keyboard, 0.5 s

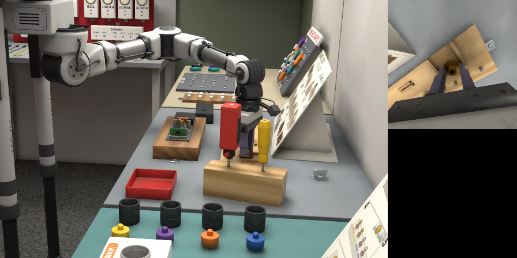R 159 506 1510, 1 100 1, -46 1 -89, 31. Base. Camera 1405, 1 28 96, 100 -2 0

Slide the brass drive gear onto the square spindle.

> x31
